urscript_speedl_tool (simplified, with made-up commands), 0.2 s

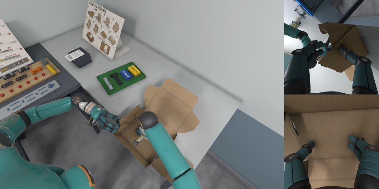R 43 739 277, 4 100 7, -72 -2 70, 88, tips 0 -53 145, 12 52 147, -12 51 146. L -106 676 321, 85 22 -48, 24 65 72, 42, tips 0 30 145, 12 -29 147, -12 -29 147. Base. Camera 759, 2 80 61, 100 -2 0

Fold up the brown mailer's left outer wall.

right: speedl(in_tool([0.000, 0.000, 0.000, 0.00, 0.00, 0.00]), a=5)
right: rq_move(73)
right: set_thumb([0.000, 0.000, 0.000])
right: set_index([0.000, 0.000, 0.000])
right: set_middle([0.000, 0.000, 0.000])
left: speedl(in_tool([0.008, 0.003, 0.001, 0.01, 0.03, 0.00]), a=5)
left: rq_move(171)
left: set_thumb([0.000, 0.000, 0.000])
left: set_index([0.000, 0.000, 0.000])
left: set_middle([0.000, 0.000, 0.000])
set_base([0.000, 0.000, 0.00])
